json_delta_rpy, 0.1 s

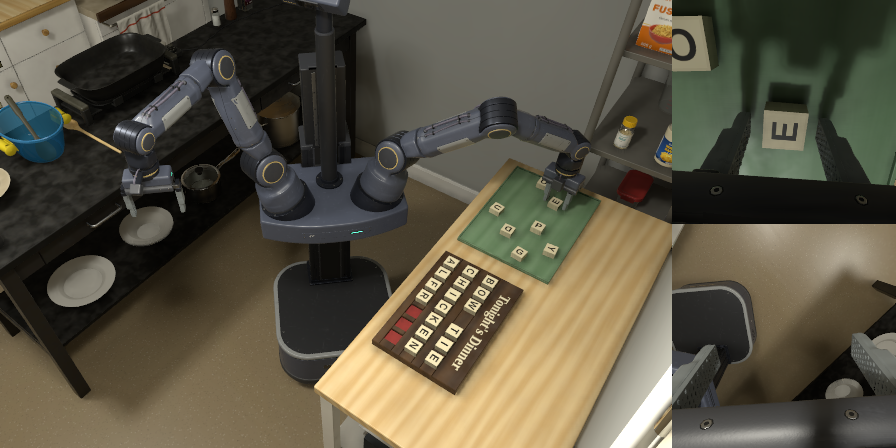R 311 -464 299, 0 0 -100, 0 -100 0, 110. L 164 694 30, 0 0 -100, 76 65 0, 54. Base. Camera 1422 -132 1338, -69 7 -72, 12 99 -2

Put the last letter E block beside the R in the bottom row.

{"left": {"position": {"x": -0.1, "y": 0.1, "z": -0.5}, "grip": 0.22}}
